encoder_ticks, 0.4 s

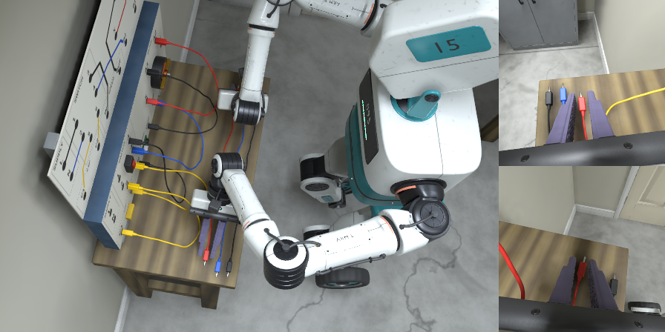R joints 105 13 -129 101 -89 93 -3, 420 -226 44, 4 -65 -76, -100 4 -9, 22. L joints 94 20 -116 92 -109 99 -24, 503 242 44, 18 63 -76, 98 -17 9, 21. Torso joints 326. Camera 503 537 1464, -7 -35 -93, -100 1 7
3244,2192,582,3200,1039,3104,2014,22,3122,2279,728,3099,808,3180,1771,21,326

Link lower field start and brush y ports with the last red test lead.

3230,2188,576,3193,1029,3096,2019,22,3109,2275,722,3091,799,3170,1775,21,326
